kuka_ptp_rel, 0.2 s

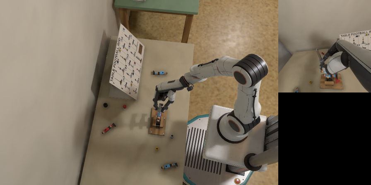R joints 39 12 144 -75 -63 105, 464 -20 290, 10 71 -70, 99 -13 1, 4, tips 23 48 177, 23 83 179, 9 64 89, -15 61 79, -31 59 72. Torso joints 589. Base. Camera 404 454 1759, 12 -34 -93, -97 -25 -4

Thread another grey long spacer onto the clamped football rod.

PTP_REL {A1 0.07, A2 6.41, A3 -0.82, A4 4.12, A5 -0.19, A6 -6.89}
GRIP(0.0)
